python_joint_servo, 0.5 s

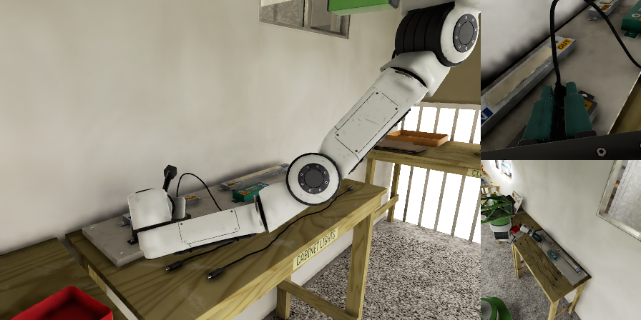R joints -61 39 37 40 -90 -85 -75, 860 231 70, 53 -75 -40, -81 -58 0, 15. Torso joints 556. Base. Camera 245 740 416, 59 -77 -26, -79 -61 0
arm.servo_j([-1.058, 0.681, 0.652, 0.701, -1.572, -1.480, -1.314])
arm.gripper.move(0.015)
torso.move(0.556)
base.move(0.000, 0.000, 0.000)

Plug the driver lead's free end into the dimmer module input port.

arm.servo_j([-1.052, 0.704, 0.657, 0.675, -1.569, -1.501, -1.295])
arm.gripper.move(0.024)
